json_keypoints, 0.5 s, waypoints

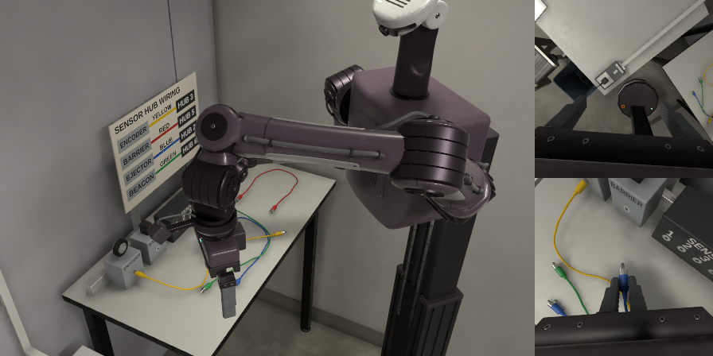R 424 -396 106, 43 -2 -90, -5 -100 0, 13. L 527 227 500, 0 0 -100, 0 -100 0, 110. Base. Camera 652 844 1146, -26 -78 -57, -95 32 0
{"right": {"points": [371.9, -394.5, 214.2, 424.3, -380.0, 106.0, 422.8, -412.8, 105.8]}, "left": {"points": [527.5, 227.1, 619.9, 527.3, 162.1, 499.9, 527.4, 292.1, 499.9]}, "base": [0.0, 0.0, 0.000]}

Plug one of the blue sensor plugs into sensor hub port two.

{"right": {"points": [381.6, -425.2, 190.8, 430.2, -447.5, 82.9, 418.5, -463.7, 82.9]}, "left": {"points": [527.4, 227.2, 620.0, 527.4, 162.1, 500.0, 527.4, 292.1, 499.9]}, "base": [0.1, -0.1, 0.000]}
